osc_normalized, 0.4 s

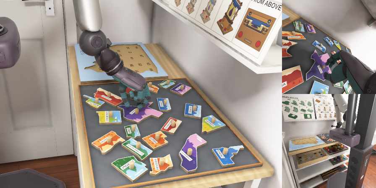R 463 -202 54, 4 -1 -100, 93 -36 4, 22, tips 15 27 125, 24 64 126, 6 65 126, -10 40 66, -21 39 60. Base. Camera 165 -880 511, 37 79 -49, 92 -39 6

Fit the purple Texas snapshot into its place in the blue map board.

[0.040, 0.011, -0.037, -0.002, -0.007, -0.071, 0.84, 0.006, 0.085, -0.019, -0.009, -0.036, -0.012, 0.000, -0.039, -0.014, 0.000, 0.001, -0.014, -0.001, 0.000, -0.015, 0.000, 0.000, 0.000]
